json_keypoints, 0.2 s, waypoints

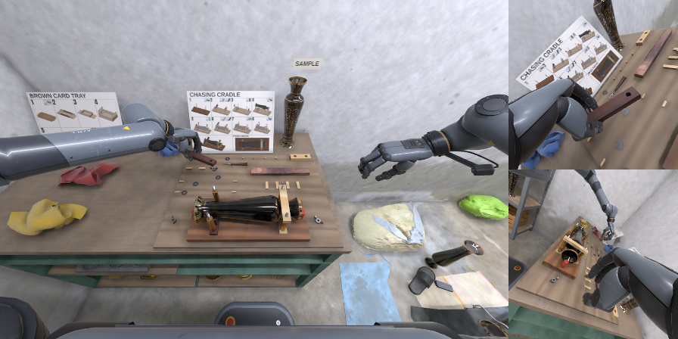R 461 -353 222, 5 23 -97, 17 96 24, 30, tips 17 24 123, 26 70 125, 6 70 125, -13 40 66. L 611 230 169, -2 -5 -100, -91 42 0, 18, tips 17 -27 123, 25 -62 125, 6 -62 124, -13 -42 57. Base. Head 0 47. Camera 129 0 602, 68 0 -73, 0 -100 0
{"right": {"points": [455.2, -380.9, 338.4, 457.2, -376.7, 215.9, 465.4, -328.8, 227.9], "thumb": [16.9, 23.7, 123.1], "index": [25.6, 70.1, 124.8], "middle": [5.6, 70.4, 124.7], "ring": [-13.1, 40.4, 66.4]}, "left": {"points": [614.4, 236.3, 288.7, 594.0, 238.4, 168.9, 628.7, 222.5, 168.8], "thumb": [16.7, -27.2, 123.4], "index": [24.8, -61.8, 124.5], "middle": [5.6, -61.8, 123.8], "ring": [-13.5, -42.0, 56.9]}, "base": [0.0, 0.0, 0.000], "head": [0.001, 0.821]}

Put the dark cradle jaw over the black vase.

{"right": {"points": [455.1, -380.0, 338.4, 456.7, -376.3, 215.9, 465.1, -328.1, 227.8], "thumb": [17.0, 23.8, 123.2], "index": [25.7, 69.9, 124.8], "middle": [5.6, 71.3, 123.9], "ring": [-13.3, 40.5, 66.0]}, "left": {"points": [553.8, 195.2, 315.2, 539.2, 199.1, 195.6, 554.4, 180.9, 195.5], "thumb": [20.1, -52.3, 115.1], "index": [23.9, -49.0, 120.4], "middle": [5.6, -49.7, 118.4], "ring": [-13.3, -41.3, 57.8]}, "base": [0.1, 0.0, -0.001]}
